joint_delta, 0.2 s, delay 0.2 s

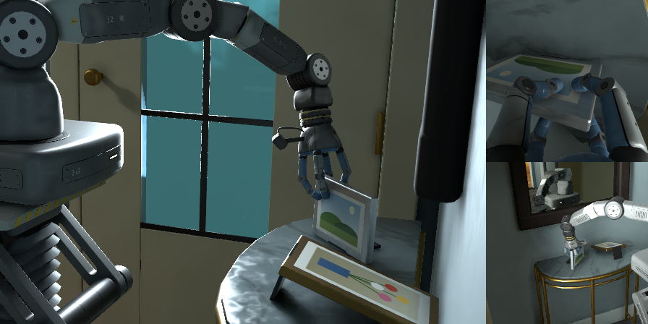R joints -45 75 44 -22 61 -35, 455 325 826, 25 -20 -95, 3 98 -20, 19, tips 0 -16 122, 16 0 122, 0 17 122, -17 0 122. Torso joints 238. Camera 632 -856 1154, -27 94 -23, 96 29 4

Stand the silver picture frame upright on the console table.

R500511487499503498487t500499500i501500500m500501500r499500500
